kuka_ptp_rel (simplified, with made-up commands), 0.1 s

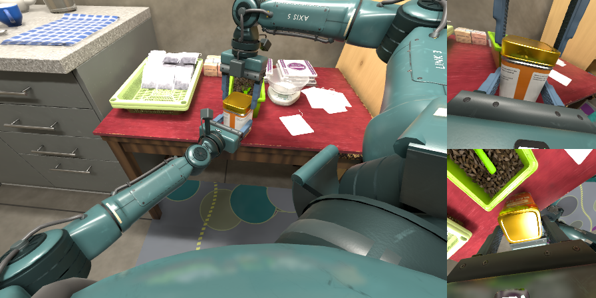R joints 119 69 -118 94 -73 90 92, 441 -392 115, -5 11 -99, -94 -34 1, 81. L joints 59 -22 -91 54 123 9 118, 437 -384 50, 34 -94 -8, -94 -34 -1, 73. Torso joints 190. Camera 90 -50 419, 54 -44 -72, -63 -78 0

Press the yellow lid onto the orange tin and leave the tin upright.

R: PTP_REL {A1 -0.25, A2 0.03, A3 -0.06, A4 0.04, A5 -0.10, A6 -0.28, A7 -0.03}
R: GRIP(71.4)
L: GRIP(67.6)
